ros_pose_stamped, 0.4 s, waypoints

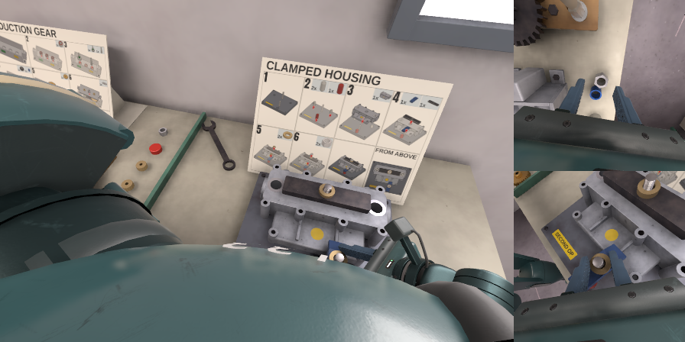R 311 24 950, 8 70 -71, 99 -12 -1, 33. L -32 712 902, 0 -1 -100, -98 -21 0, 48. Base. Head 38 52. Camera 88 46 1420, 49 38 -79, 62 -79 0
right_pose: {position: {x: 0.3111, y: 0.0236, z: 0.9499}, orientation: {x: -0.693, y: -0.611, z: -0.285, w: 0.258}}
right_gripper: {position: 0.0328}
left_pose: {position: {x: -0.0321, y: 0.7122, z: 0.9025}, orientation: {x: 0.777, y: -0.630, z: 0.004, w: 0.006}}
left_gripper: {position: 0.0479}
base: {forward: 0.0000, left: 0.0000, turn_left: 0.000}
head: {pan: 0.665, tilt: 0.906}

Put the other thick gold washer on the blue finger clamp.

right_pose: {position: {x: 0.3111, y: 0.0231, z: 0.9518}, orientation: {x: -0.693, y: -0.611, z: -0.284, w: 0.258}}
right_gripper: {position: 0.0468}
left_pose: {position: {x: -0.0403, y: 0.7104, z: 0.9060}, orientation: {x: 0.782, y: -0.623, z: 0.004, w: 0.005}}
